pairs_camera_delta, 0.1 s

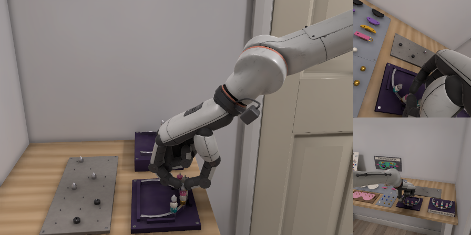R 13 143 712, -2 93 36, -98 -9 19, 0, tips 24 53 155, 26 79 157, 9 64 89, -14 60 80, -31 59 73. Base. Camera 440, 1 -93 -36

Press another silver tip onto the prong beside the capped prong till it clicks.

position x=+0 y=-3 z=+0 thumb thumb_x=+0 thumb_y=-1 thumb_z=+0 index index_x=+0 index_y=+1 index_z=+0 middle middle_x=+0 middle_y=+0 middle_z=+0 ring ring_x=+0 ring_y=+0 ring_z=+0 little little_x=+1 little_y=+0 little_z=+0 | base forward=+0 left=+0 turn_left=+0.0
